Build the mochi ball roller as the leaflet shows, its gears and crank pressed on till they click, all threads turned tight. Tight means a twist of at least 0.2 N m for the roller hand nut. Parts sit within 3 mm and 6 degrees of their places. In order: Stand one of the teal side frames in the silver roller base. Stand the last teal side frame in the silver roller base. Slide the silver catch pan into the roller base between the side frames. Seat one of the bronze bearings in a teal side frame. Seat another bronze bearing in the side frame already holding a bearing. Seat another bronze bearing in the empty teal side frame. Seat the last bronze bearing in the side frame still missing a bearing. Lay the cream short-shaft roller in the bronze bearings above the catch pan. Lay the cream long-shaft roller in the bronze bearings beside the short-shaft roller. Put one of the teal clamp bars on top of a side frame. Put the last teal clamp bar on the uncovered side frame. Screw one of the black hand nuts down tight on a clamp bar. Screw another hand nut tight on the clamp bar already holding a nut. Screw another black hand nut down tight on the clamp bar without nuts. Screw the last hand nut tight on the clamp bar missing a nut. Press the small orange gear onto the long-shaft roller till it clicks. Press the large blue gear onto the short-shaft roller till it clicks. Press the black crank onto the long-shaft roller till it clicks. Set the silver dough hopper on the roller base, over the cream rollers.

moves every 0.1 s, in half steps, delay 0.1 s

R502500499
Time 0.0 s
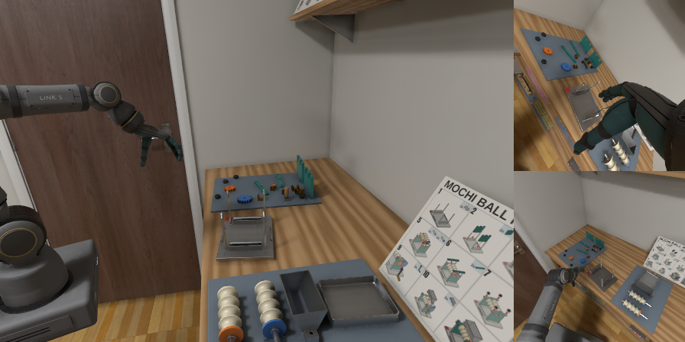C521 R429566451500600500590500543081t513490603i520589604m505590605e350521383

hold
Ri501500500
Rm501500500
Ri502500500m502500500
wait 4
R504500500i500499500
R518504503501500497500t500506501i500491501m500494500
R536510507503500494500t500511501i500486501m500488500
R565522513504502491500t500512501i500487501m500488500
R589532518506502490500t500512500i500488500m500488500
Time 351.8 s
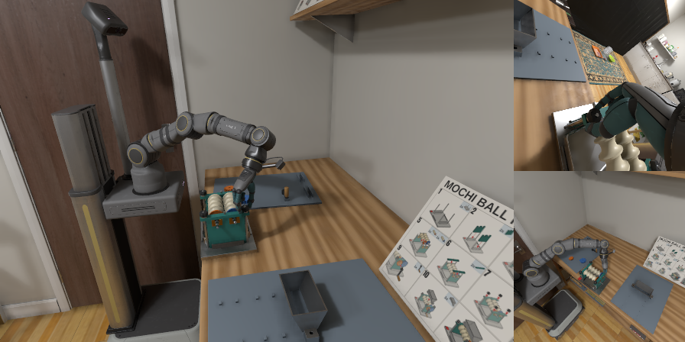C521 R486607451500600500430500429017t512518604i513559605m506537560e438557517

hold
R500500500500484500500
R500500500500464500500
R501498502500440500500
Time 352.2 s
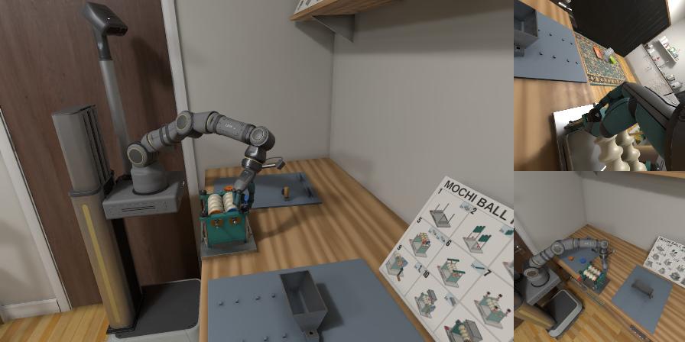C521 R486607451500600500436500423017t512519604i513560605m505536562e437553519

R501498502500422500500
R501498502499408498500
R500500500499402498500
R498500501499402498500
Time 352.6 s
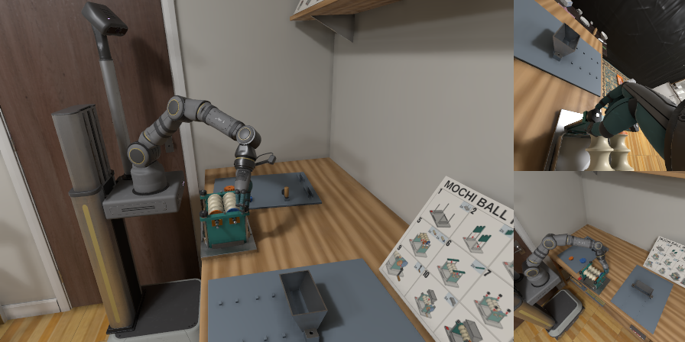C521 R486607451500600500485500401017t512519604i513560605m505536562e428539525

R500498500500406500500
R501498502500416500500
R502498499499428498500
R502498499499448498500
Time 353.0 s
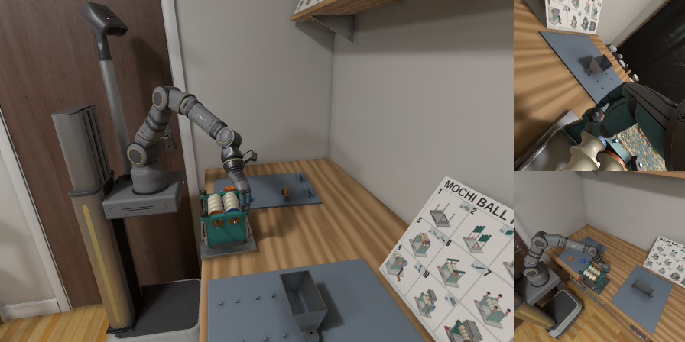C521 R486607452500600500538500408017t512519604i513560605m505536562e417532522

R500498500500464500500
R500498500500480500500
hold
hold
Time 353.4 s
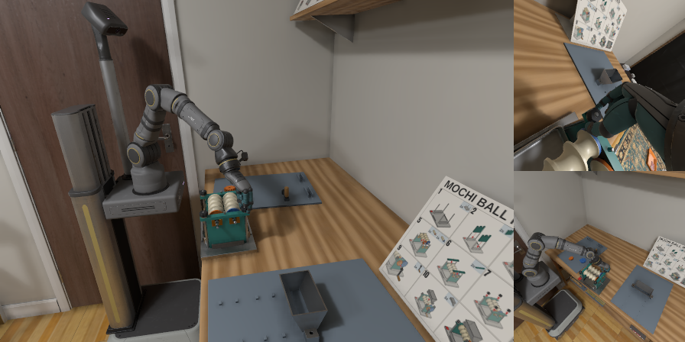C521 R486607451500600500553500415017t512519604i513560605m505536562e414531519

hold
Rt501505500i500495500
hold
Rt501505500i500495500
Rt500501500i500498500
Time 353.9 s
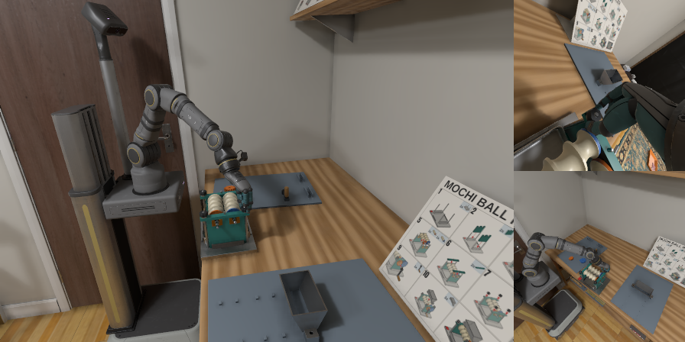C521 R486607451500600500553500415012t513522605i513557606m505536562e414531519

Rt501515496i502484495m500500499
Rt503530488i505471487m500500497
Rt505538480i507463478
Rm500500497
Rt505538480m500500497
Ri507463478
Rm501500497
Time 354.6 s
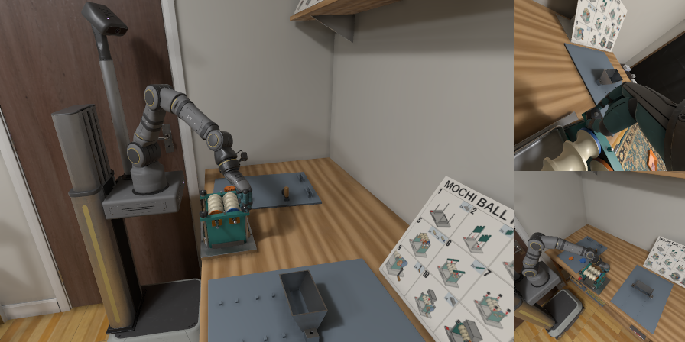C521 R486607451500600500553500415009t513524604i513555605m505536557e414531519

R502500499502504499500
R502500499502520499500
R503500501500536500500m500500498
R503500501500546500500
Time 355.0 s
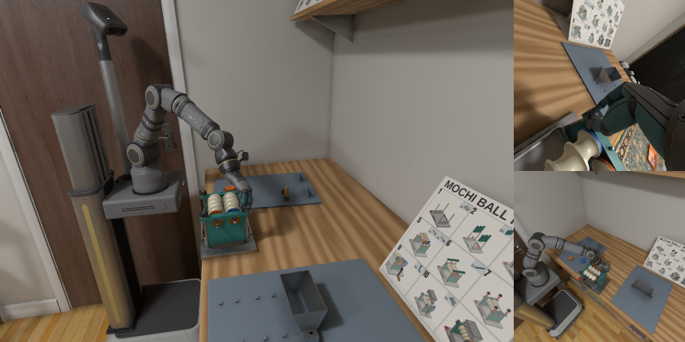C521 R486607451501600501544500410009t511524604i513554605m506536555e416531521

R502500499500546500500
R499500498500542500500m500501499
R499500498499532503500
R499500498499520503500t512538480m500501499
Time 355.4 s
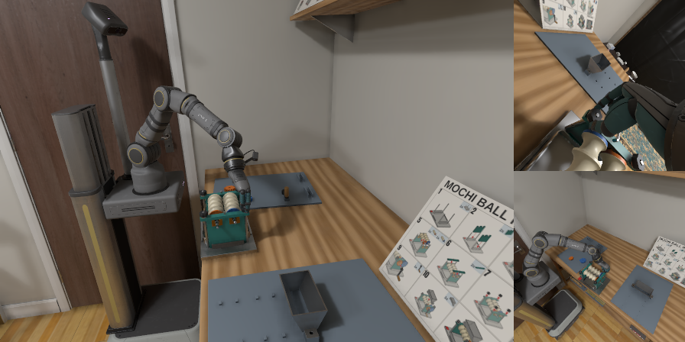C521 R486607452501600500520500402008t506525604i514554605m506537553e421534524

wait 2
Rt515538480i506465479
hold
R497500499500504500500
R497500499500522500500t516538479
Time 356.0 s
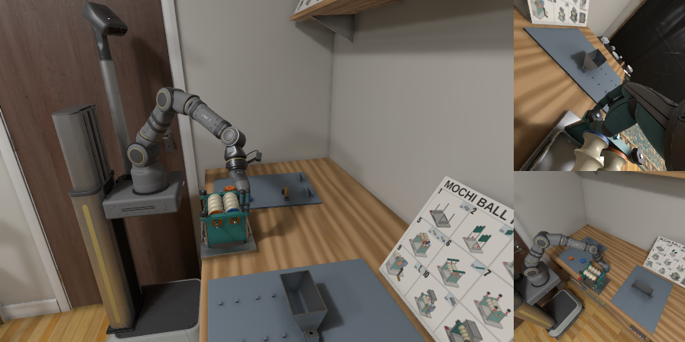C521 R486607451500600500516500401009t506524604i514554605m506538553e422534525

R497500499500540500500
R497500499501548502500
R498500501501542502500
R498500501500528500500t518538478
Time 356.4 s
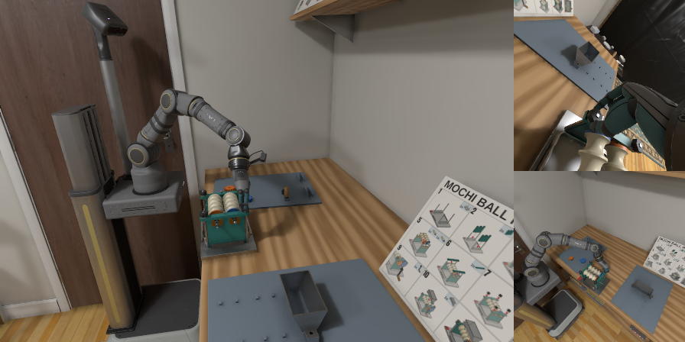C521 R486607451500600500494500400009t505524604i515553605m506538553e427538525

hold
hold
Rt520538478
hold
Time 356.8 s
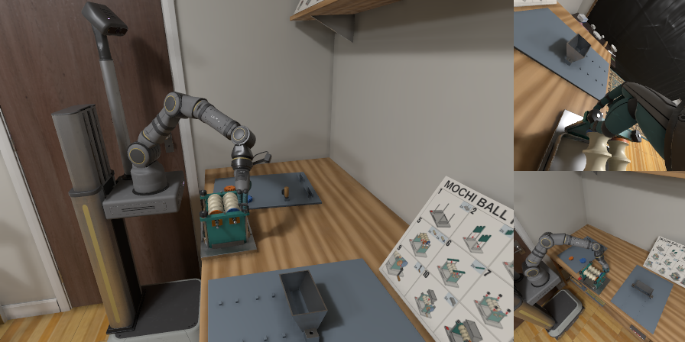C521 R486607451501600499486500401008t504525603i515554605m506538553e428539526

Rt516531486i504471485
Rt506511498i500490497
Rt500499500i500501500
Rt500499500i500501500
Rt501498500i500502500
R498500501t501498500i500501500
Rt502494500i500504500m500500501
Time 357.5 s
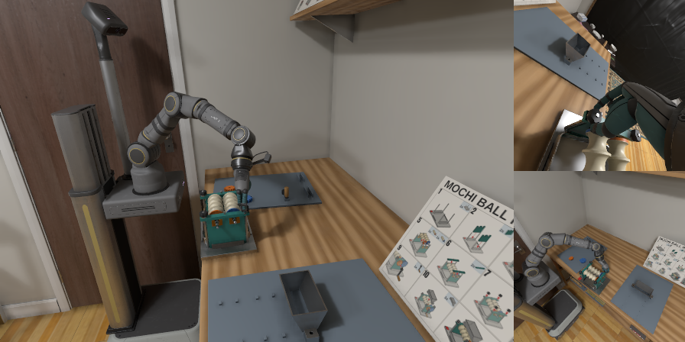C521 R486607451500600500485500401012t504522603i515557605m506538553e428539525

Rt505495501i499505500m500499505
Rt506498501i498504500
Rt506500501i498500500m500500505
Rm500500505
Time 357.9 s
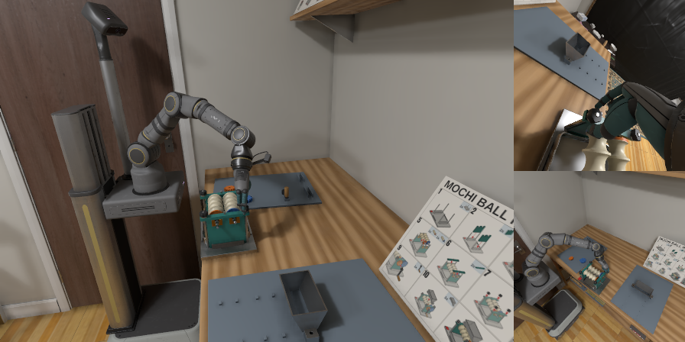C521 R486607451500600500485500401019t509518604i513561606m506537557e428539525

Rt503501500
Rm499500503
hold
Rm500500501
hold
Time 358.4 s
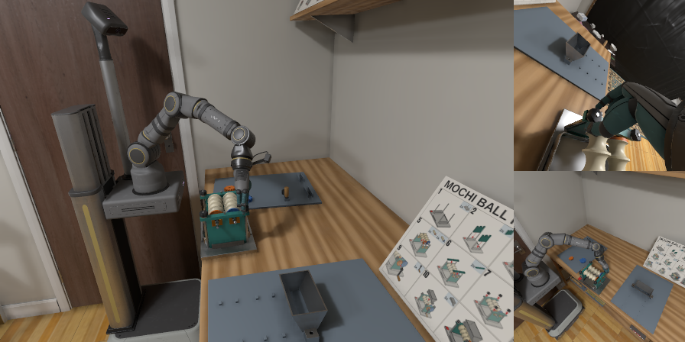C521 R486607451500600500485500401017t512519604i513560606m505537562e428539525

R500496500t500497500i500502500
R500482500t500492500i500508500
R499464503501496502500t500486500i500513500
R498444520501486502500t500486500i500514500
R495432544502474503500
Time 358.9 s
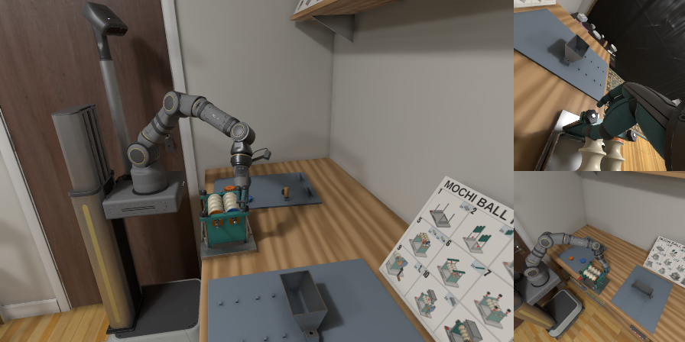C521 R486601452500600500488500401035t512507605i513572606m505537562e426537526

R491440577502466503500
R490456598503462505500
R487478614504462507500
R487492621504464507500
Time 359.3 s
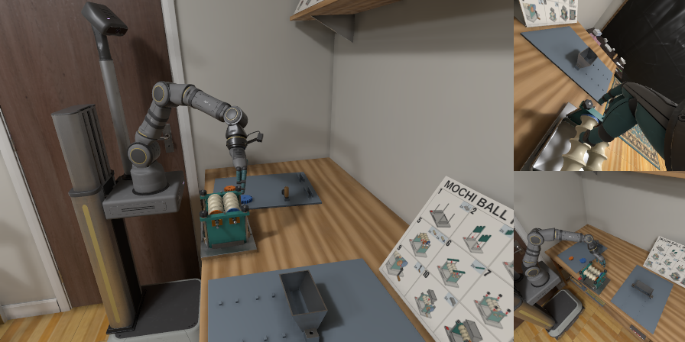C521 R484593468497600501510501401042t512502604i513577606m505537562e414528533

R484506625501466506500
R483516627501468506500
R483524627502470503500
R482530628502470503500
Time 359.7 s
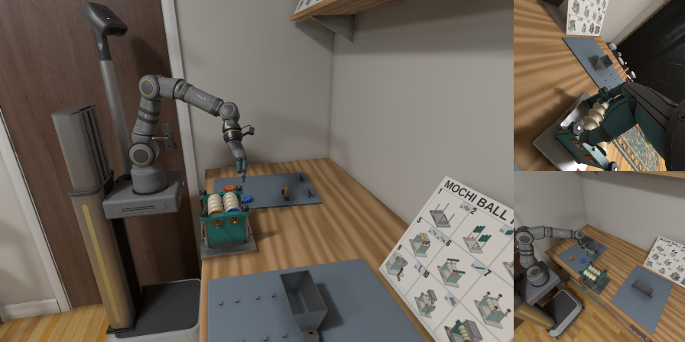C521 R481595492494600501531503405042t512502604i513577606m505537562e402523537

R479536628501470502500
R476540627500470500500
R473546626502472499500
R470550624503472498500
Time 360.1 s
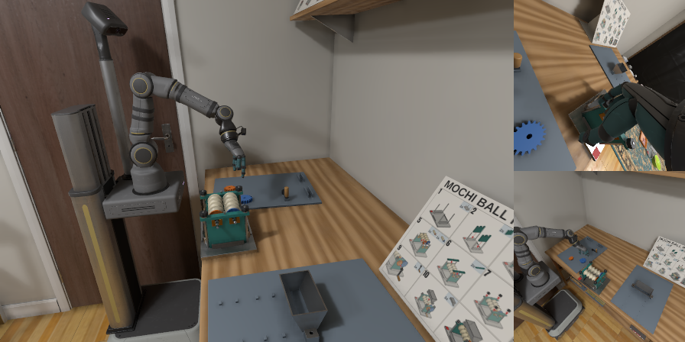C521 R477602515494600499548502412042t512502604i513577606m505537562e394521539

R466556621502470496500
R464560618501470495500
R461566613501470495500
R460570606502470496500
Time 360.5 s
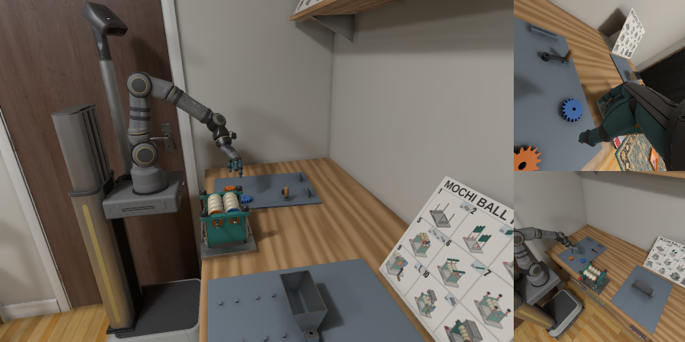C521 R471613537497600499564501423042t512502604i513577606m505537562e391520540

R458572591504470495500
R461570573503472498500
R472558548503478498500
R483544526502484499500
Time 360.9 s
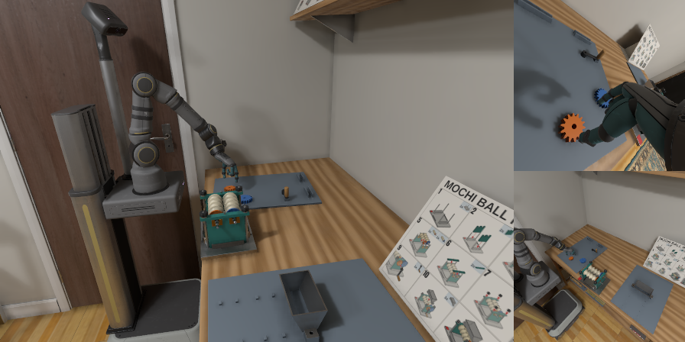C521 R464625551500600500576500435042t512502604i513577606m505537562e394521544

R494524510502490499500
R498510501
hold
hold
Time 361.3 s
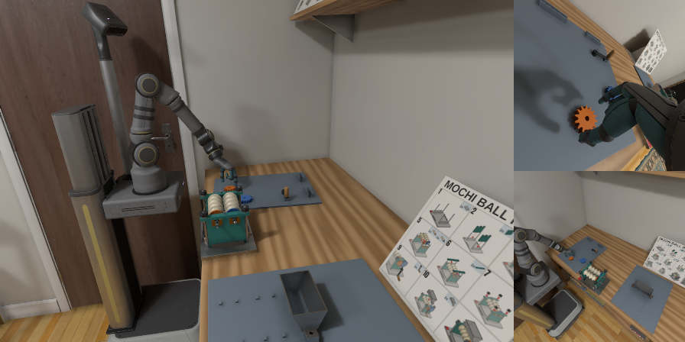C521 R463629553500600500579500438042t512502604i513577606m505537562e396521545

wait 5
R503500498
hold
hold
hold
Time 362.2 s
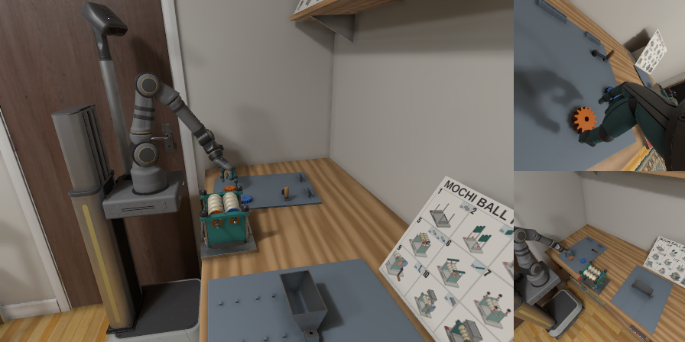C521 R464629552500600500579500438042t512502604i513577606m505537562e396521545

hold
Rt500498500i501502500m500500504
Rt500495500i503506500m499503518
Rt500491499i505510499m498521535
Rt500490499i505509499m499541536
Rt501492499i505507499m501548523
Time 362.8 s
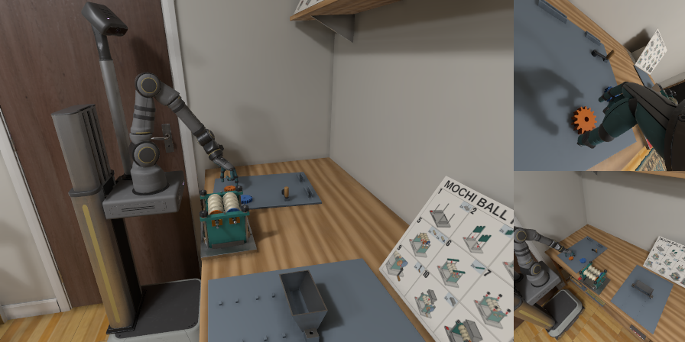C521 R464629552500600500579500438057t512496604i516584605m504546590e396521545

Ri503503499m502532507
Rm501517501
hold
Rt500502500i500498500m500495500
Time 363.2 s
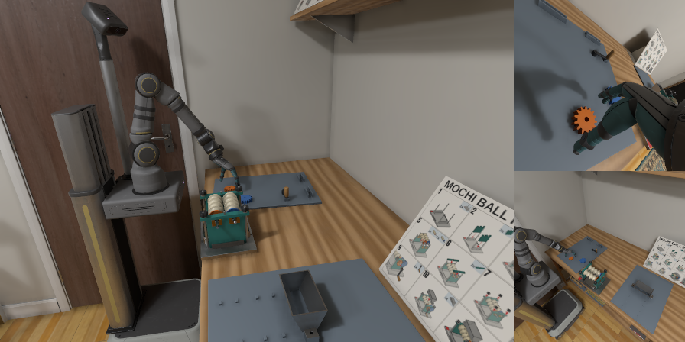C521 R464629552500600500579500438081t513490603i520586605m505587605e396521545

R500510500t500508501i500493500m500489500
R500522500t499509501i500492500m500490500
R500532500t499508501
R499532498t500506500i500499499
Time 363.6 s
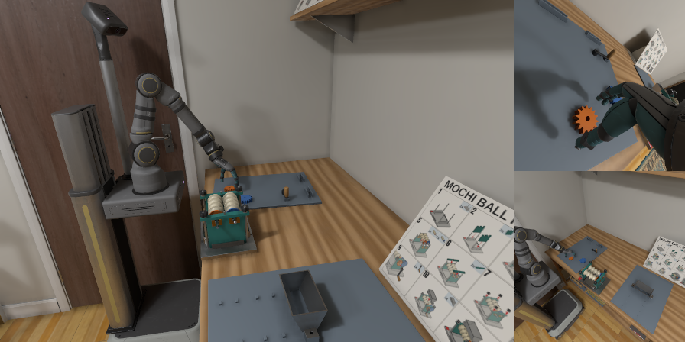C521 R463631552500600500579500438068t513497604i520578606m505578605e398522546

R499526498t500505501i500501500m500497500
R500516500t501517500i500494500m500491499
R502508499t500504500i500498500m500498500
Rt500512499i500493500m500495499
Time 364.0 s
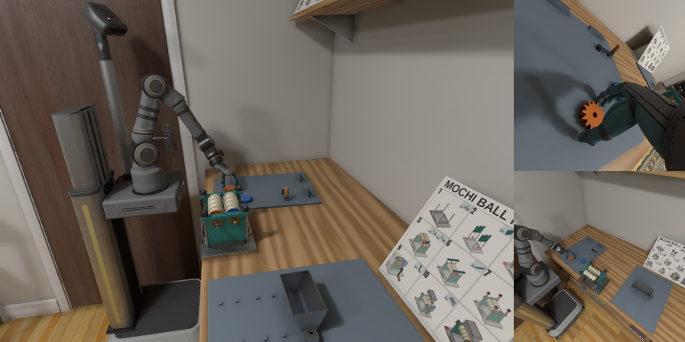C521 R463635552500600500579500438052t513509605i520574606m505572605e401523548

Rt500492499i500503499m500505500
Ri500503500
Rt500491500
hold
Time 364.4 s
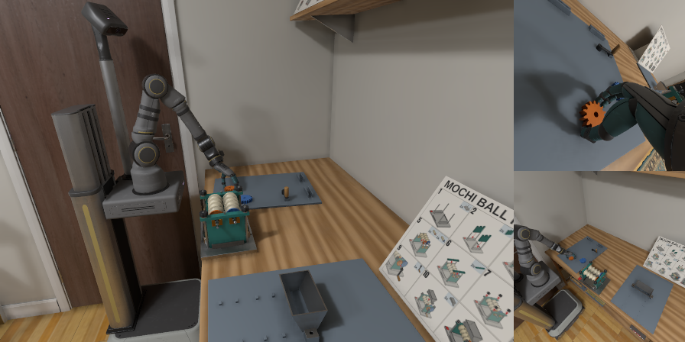C521 R463636552500600500579500438059t513505604i520576605m505576605e401523548

Rt500504500i500497500m500497500
R502502499m500495500
Ri500496500m500495500
Rt500505500i500496500m500495500
Rt500505500i500496500m500495500
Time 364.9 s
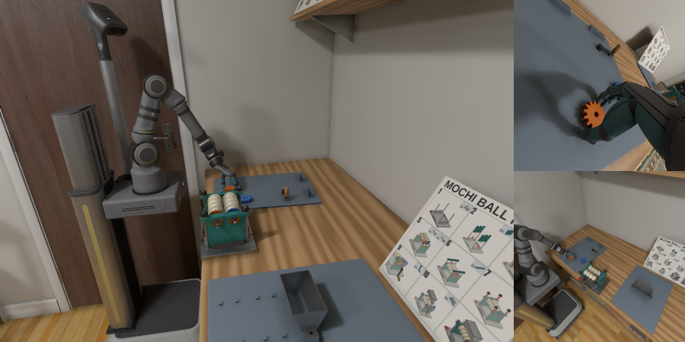C521 R463636552500600500579500438053t513507604i520573606m505572605e402523549

Ri500496500m500495500
Rt500504500i500496500m500495500
Rt499499500i500496500m500501500
Ri500495500
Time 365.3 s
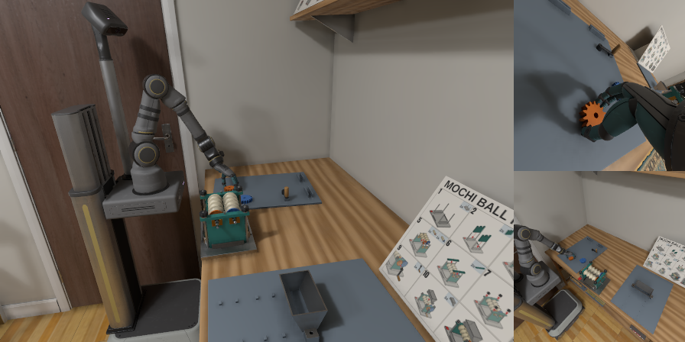C521 R463636552500600500579500438045t513510605i520568606m505568605e402523549

Rt500505500i500498500m500497500
Rt501518498i500494499m500491499
Rt503529494i499489498m500486497
Rt503530492i499486497m500486496
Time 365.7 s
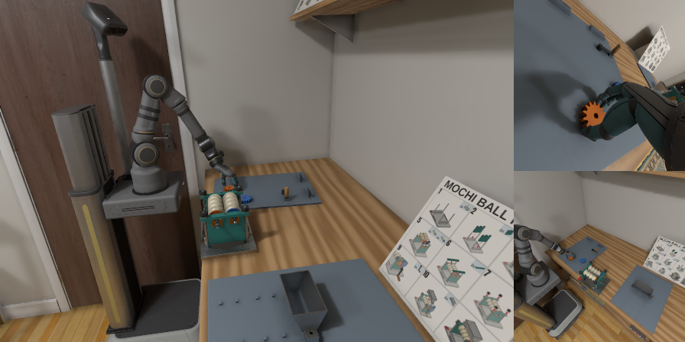C521 R463636552500600500579500438041t513513605i520566605m505567605e402523549

Rt502530491i498484497m500483495
Rt501526493i499488498
Rt500520495i499491498m500485496
hold
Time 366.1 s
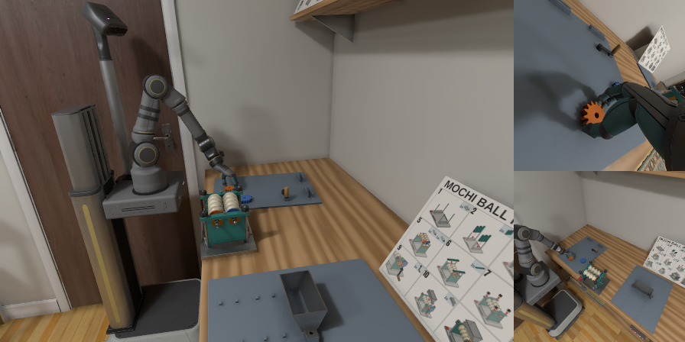C521 R463636552500600500579500438036t514515604i520563605m506565605e402523549

Rt500521495
Rt500522495i500491499
Rt500523494
R502496499t500524494
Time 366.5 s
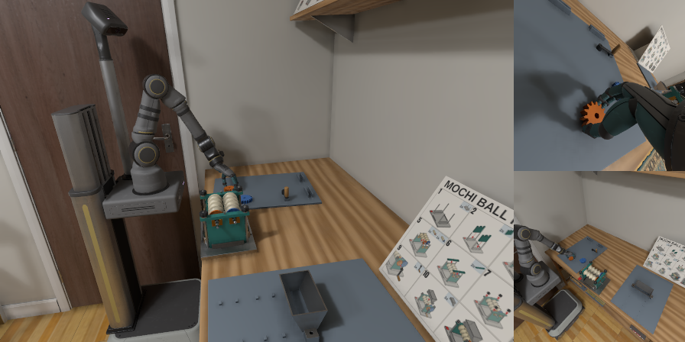C521 R463636552500600500579500438036t514515604i519563605m506565605e402523549

R502480499503500501500i500490498m499486496
R502458496505502501500t501525493
R506440490512508505500
R509430479518514508500t501526493i499489498
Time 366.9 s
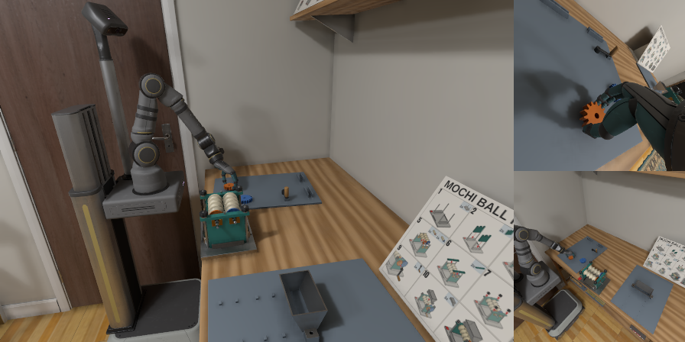C521 R464630552499600504578503437036t514515604i520562605m506565605e397521545

R512434468526520513500m498485496
R514440460528522516500t501527492
R515446450531524517500t501529491i500488497m499485495
R515448443531522517500m499484495
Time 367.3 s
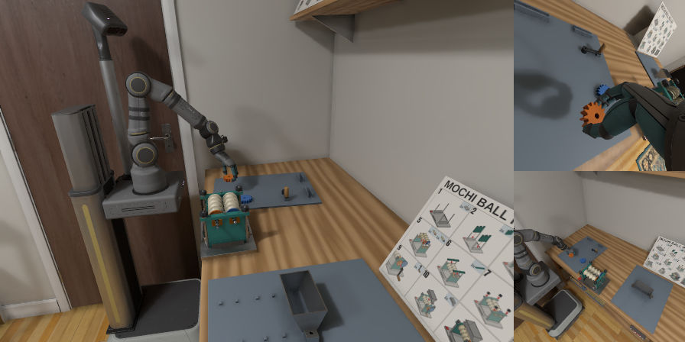C521 R466618546492598521567520429036t514515604i519562605m506564605e389520539

R513444435532518516500
R510442430534512515500
R506440427534504511500
R504440426534494503500
